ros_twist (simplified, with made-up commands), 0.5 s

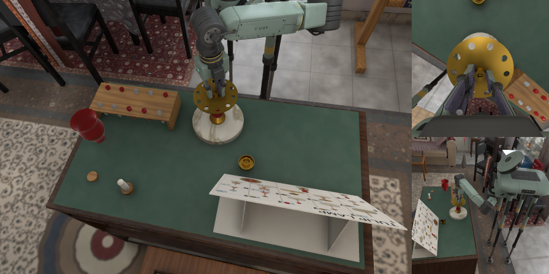R 574 69 203, 1 1 -100, 73 -68 0, 22. Base. Camera 1076 306 920, -41 -25 -88, -37 93 -9

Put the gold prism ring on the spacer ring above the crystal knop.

twist: {linear: {x: 0.000, y: -0.001, z: -0.020}, angular: {x: 0.00, y: 0.00, z: 0.00}}
gripper: {position: 0.014}
cmd_vel: {linear: {x: 0.000, y: 0.000}, angular: {z: 0.000}}
